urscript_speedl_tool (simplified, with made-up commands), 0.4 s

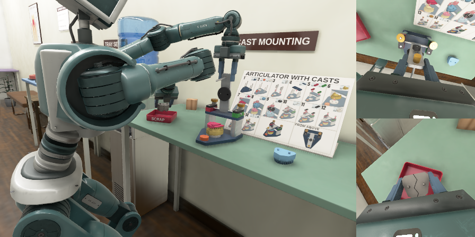R -67 241 1078, -17 76 62, 96 0 26, 62. L 194 72 861, -1 100 -1, 76 0 -65, 40. Base. Camera 313, 1 28 96, 100 -4 0

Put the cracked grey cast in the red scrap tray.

right: speedl(in_tool([-0.054, -0.011, 0.059, 0.00, 0.00, 0.00]), a=5)
right: rq_move(121)
left: speedl(in_tool([0.000, 0.000, 0.000, 0.00, 0.00, 0.00]), a=5)
left: rq_move(165)
set_base([0.000, 0.000, 0.000])
